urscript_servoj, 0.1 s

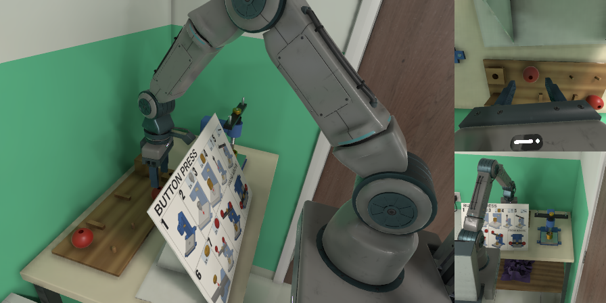R joints 12 43 -4 100 4 38 155, 568 -141 99, -1 -1 -100, -12 99 -1, 62. Torso joints 592. Base. Camera 256 433 594, 18 -83 -52, -96 -27 11
servoj([0.2087, 0.7425, -0.0759, 1.7464, 0.0640, 0.6584, 2.7096])
rq_move(110)
set_torso([0.592])
set_base([0.000, 0.000, 0.0000])

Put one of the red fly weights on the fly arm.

servoj([0.2045, 0.7534, -0.0757, 1.7485, 0.0688, 0.6432, 2.7107])
set_base([0.000, 0.000, -0.0002])
